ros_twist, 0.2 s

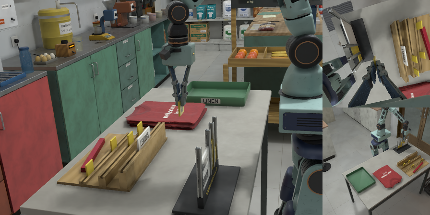R 411 141 1091, 1 1 -100, 100 -2 1, 5. Base. Camera 90 1330 1498, 29 -90 -33, -96 -29 -7

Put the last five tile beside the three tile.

twist: {linear: {x: -0.210, y: 0.016, z: 0.003}, angular: {x: 0.00, y: 0.00, z: 0.00}}
gripper: {position: 0.000}
cmd_vel: {linear: {x: 0.000, y: 0.000}, angular: {z: 0.00}}
